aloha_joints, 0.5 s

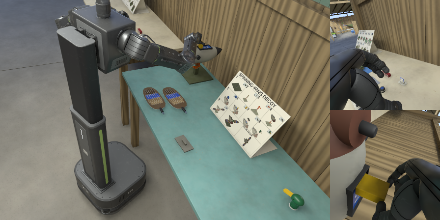R joints 58 18 -60 62 13 -28 -27, 764 -98 1066, 82 -35 -45, 41 91 3, 16, tips 13 20 91, 14 58 92, 5 38 53, -9 36 47, -18 35 43. L joints -4 60 2 113 19 -49 86, 545 429 1086, 57 -22 -79, -66 -69 -29, 50, tips 12 -7 104, 20 -70 105, 6 -70 105, -8 -34 55, -18 -33 50. Torso joints 854. Base. Camera -623 -980 1888, 57 47 -67, 69 -72 8
[-0.073, 1.054, 0.034, 1.967, 0.336, -0.851, 1.493, 0.62, 0.012, -0.007, 0.104, 0.020, -0.070, 0.105, 0.006, -0.070, 0.105, -0.008, -0.034, 0.055, -0.018, -0.033, 0.050, 1.012, 0.310, -1.043, 1.085, 0.231, -0.490, -0.479, 0.19, 0.013, 0.020, 0.091, 0.014, 0.058, 0.092, 0.005, 0.038, 0.053, -0.009, 0.036, 0.047, -0.018, 0.035, 0.043, 0.854, 0.000, 0.000, 0.000]

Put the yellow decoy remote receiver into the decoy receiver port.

[-0.073, 1.054, 0.034, 1.967, 0.336, -0.851, 1.493, 0.62, 0.012, -0.008, 0.104, 0.019, -0.070, 0.105, 0.006, -0.070, 0.106, -0.008, -0.034, 0.056, -0.018, -0.033, 0.050, 0.991, 0.299, -1.035, 1.061, 0.213, -0.463, -0.469, 0.01, 0.013, 0.024, 0.089, 0.016, 0.049, 0.088, 0.005, 0.038, 0.053, -0.009, 0.036, 0.047, -0.018, 0.035, 0.043, 0.854, 0.000, 0.000, 0.000]
